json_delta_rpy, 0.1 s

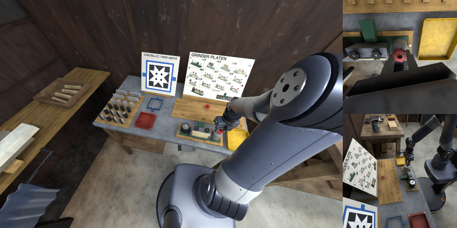R 381 -37 106, 0 0 -100, 27 -96 0, 33. Base. Camera 12 170 703, 57 13 -81, 22 -97 0

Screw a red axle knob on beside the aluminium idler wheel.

{"arm": {"position": {"x": 0.2, "y": 0.2, "z": -2.7}, "rotation": {"roll": 0.0, "pitch": 0.0, "yaw": -1.0}, "grip": 0.25}}
